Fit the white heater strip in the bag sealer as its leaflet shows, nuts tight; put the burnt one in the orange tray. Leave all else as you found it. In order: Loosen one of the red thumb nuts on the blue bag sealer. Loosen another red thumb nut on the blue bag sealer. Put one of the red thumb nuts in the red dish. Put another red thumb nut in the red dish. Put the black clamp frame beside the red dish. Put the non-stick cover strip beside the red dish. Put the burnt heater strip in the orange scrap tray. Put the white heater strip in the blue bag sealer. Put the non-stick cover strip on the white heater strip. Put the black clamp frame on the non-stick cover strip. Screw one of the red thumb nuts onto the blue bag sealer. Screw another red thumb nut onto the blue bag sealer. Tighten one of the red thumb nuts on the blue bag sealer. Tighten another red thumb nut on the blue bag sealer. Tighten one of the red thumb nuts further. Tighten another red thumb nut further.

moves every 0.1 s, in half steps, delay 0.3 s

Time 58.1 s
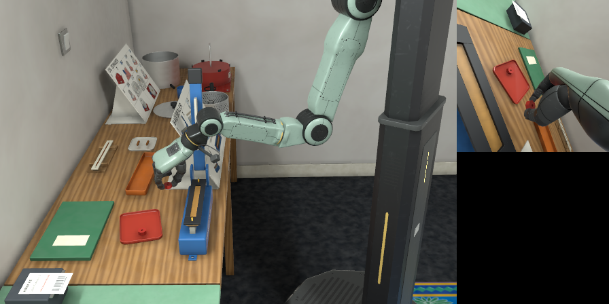C527 R441705593483593533408497461008t520537649i521575650m509554576r486551567e561666610

R455540481499508504500
R476534489499508504500
R495526495
R503514496500502502500
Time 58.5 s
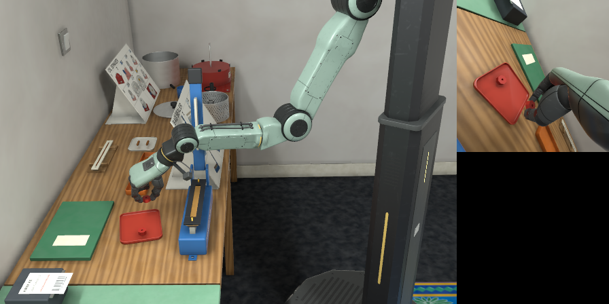C527 R425713587487593535404498472008t520537649i521575650m509554576r486551567e544658604

hold
R502500500
hold
hold
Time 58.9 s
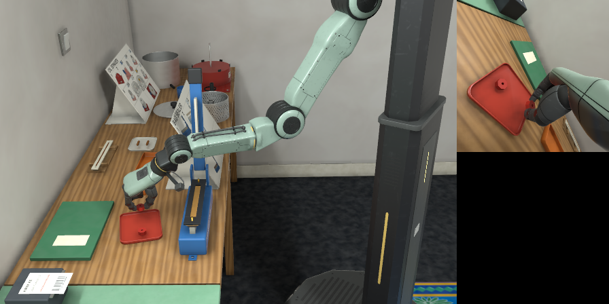C527 R421719585488593536403497476008t520537649i521575650m509554576r486551567e540656601

R502514498
R502526498
R502534498
R502536498500500502500
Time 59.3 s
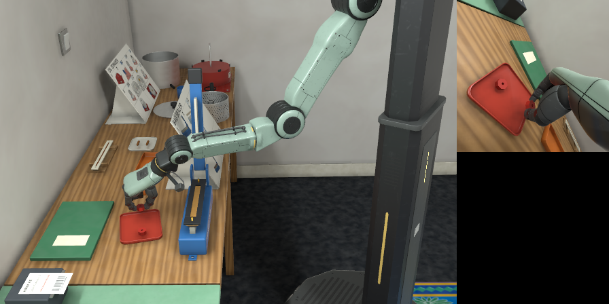C527 R421719586488593536403496476008t520537649i521575650m509554576r486551567e540656602

R504528501
R502514500
hold
hold
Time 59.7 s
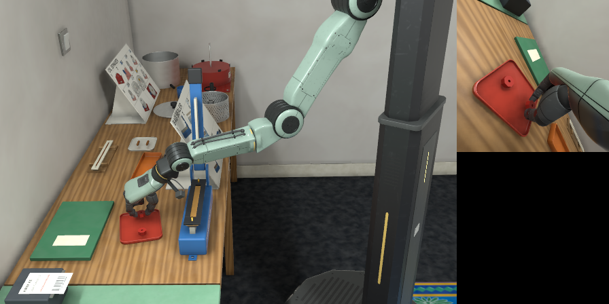C527 R421726585487593536403496476008t520537649i521575650m509554576r486551567e539655601

Rt502514496i502484495r500501500
Rt501505499i501495499r500501500
Rt501500500i500501500r500499500
Rt500499500r500499500
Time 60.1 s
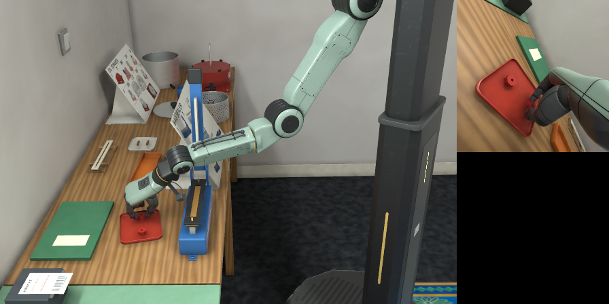C527 R421727585487592536403496476008t519537649i521575650m509554576r486551567e538654601

hold
Rt500498500i500500499
Rt501496500i500502499
Rt501492500i499507499m500500502r500499503
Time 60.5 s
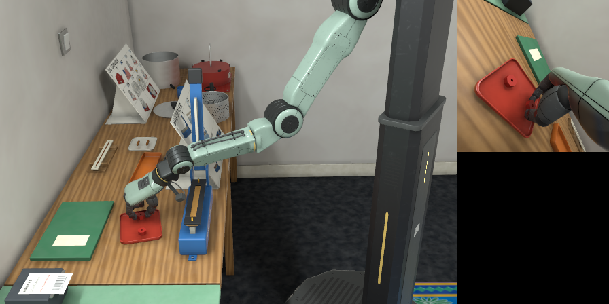C527 R421727585487593536403496476010t519536649i521577651m509554576r486551567e538654601

Rt502491500i499507499m500497505r500499506
Rt502491500i499504500m500498509r500500508
Rt502493501m499499509r500499507
R506496499i500499501m499501507r500499506
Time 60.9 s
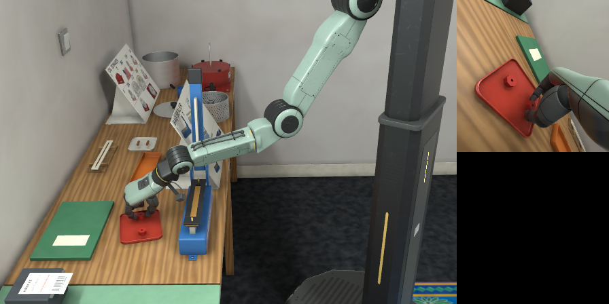C527 R421727585487592536403496476016t518532648i520581650m509553577r486550569e538654601

R506488499t502496501
R502472498t501500500m500501502
R502462500t500504500m500501502r500500501
R502468500t499505500
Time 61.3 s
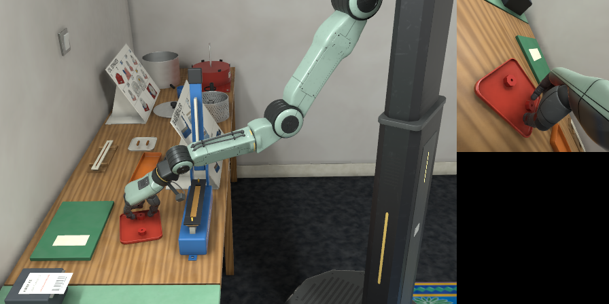C527 R421727586487593536403496476024t520525649i520584650m508552587r486549578e539655601

R504480499
R502490498
hold
hold
